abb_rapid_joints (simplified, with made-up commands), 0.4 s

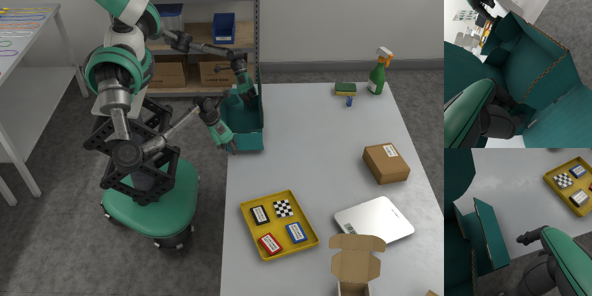R joints 26 60 -31 128 44 -88 97, 426 -215 829, -8 42 -90, 69 -63 -36, 96, tips 15 -13 123, 24 102 126, 6 106 126, -10 41 66, -21 39 59. L joints 39 36 -40 100 65 -62 -60, 520 87 787, 35 1 -94, -3 100 0, 0, tips 17 -44 123, 16 -55 126, 6 -45 62, -10 -43 56, -22 -42 51. Torso joints 224. Base. Camera 534 -1371 1917, -8 71 -70, 100 5 -6
T_ROB_R: MoveAbsJ [26.4,59.9,-30.8,128.1,44.4,-88.2,97.1], v10, fine, tool0;
T_ROB_R: g_MoveTo 96.0;
T_ROB_R: Set_thumb [14.8,-12.7,122.8];
T_ROB_R: Set_index [23.6,101.6,125.6];
T_ROB_R: Set_middle [6.2,106.5,125.6];
T_ROB_R: Set_ring [-10.0,40.6,65.6];
T_ROB_R: Set_little [-21.5,39.4,59.0];
T_ROB_L: MoveAbsJ [38.5,36.2,-40.5,99.8,64.9,-61.8,-59.8], v10, fine, tool0;
T_ROB_L: g_MoveTo 0.0;
T_ROB_L: Set_thumb [17.4,-44.1,122.7];
T_ROB_L: Set_index [16.1,-54.8,125.8];
T_ROB_L: Set_middle [6.2,-44.9,62.2];
T_ROB_L: Set_ring [-9.8,-43.3,55.8];
T_ROB_L: Set_little [-22.1,-41.8,50.6];
Set_torso [224.3];
Set_base [0.0,0.0,0.0];

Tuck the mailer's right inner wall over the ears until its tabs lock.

T_ROB_R: MoveAbsJ [27.7,52.3,-36.6,123.9,36.8,-93.7,104.8], v100, fine, tool0;
T_ROB_R: Set_thumb [14.8,-12.6,123.0];
T_ROB_R: Set_index [23.9,105.9,123.9];
T_ROB_R: Set_middle [6.1,106.7,125.6];
T_ROB_R: Set_ring [-9.5,40.0,64.8];
T_ROB_R: Set_little [-20.9,39.5,58.6];
T_ROB_L: MoveAbsJ [38.4,35.7,-41.1,98.3,64.8,-61.6,-60.5], v20, fine, tool0;
T_ROB_L: Set_thumb [20.9,-77.2,102.7];
T_ROB_L: Set_index [25.1,-16.1,100.9];
T_ROB_L: Set_middle [6.2,-44.7,62.3];
T_ROB_L: Set_ring [-10.0,-42.7,55.6];
T_ROB_L: Set_little [-21.8,-41.8,50.6];
